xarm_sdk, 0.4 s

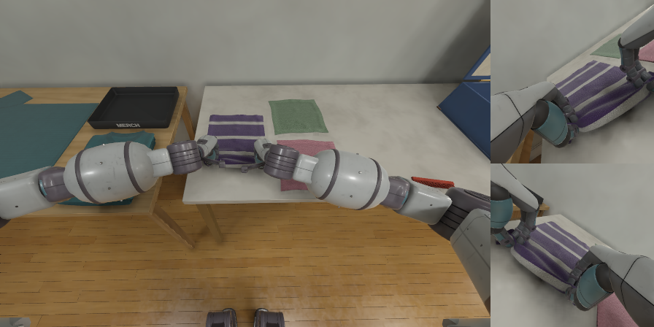R 622 -58 26, 13 4 -99, 99 7 13, 3, tips 24 50 150, 30 73 154, 6 73 152. L 642 132 26, 14 -3 -99, -99 6 -15, 4, tips 23 -48 151, 30 -72 154, 6 -74 154. Base. Head 0 54. Camera 190 0 625, 58 0 -81, 0 -100 0
right.set_servo_cartesian([621.9, -58.0, 25.5, 172.4, -1.9, 94.4])
right.set_gripper_position(23)
right.move_thumb(24.4, 49.6, 150.5)
right.move_index(29.8, 73.2, 153.8)
right.move_middle(6.3, 73.2, 152.3)
left.set_servo_cartesian([641.6, 132.0, 26.2, -171.6, -1.4, -93.6])
left.set_gripper_position(27)
left.move_thumb(23.2, -48.3, 150.9)
left.move_index(30.2, -71.6, 153.5)
left.move_middle(6.4, -73.5, 153.5)
base.move(0.0, 0.0, 0.0)
head.move(0.0, 54.4)

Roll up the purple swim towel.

right.set_servo_cartesian([624.6, -58.0, 23.7, 173.8, -2.0, 94.4])
right.set_gripper_position(0)
right.move_thumb(23.4, 64.3, 144.6)
right.move_index(29.6, 60.4, 149.6)
right.move_middle(6.3, 69.8, 151.3)
left.set_servo_cartesian([644.1, 132.5, 25.4, -173.1, -1.5, -93.6])
left.set_gripper_position(0)
left.move_thumb(23.9, -65.3, 145.1)
left.move_index(29.5, -58.5, 148.8)
left.move_middle(5.9, -65.9, 150.7)
head.move(0.0, 54.6)
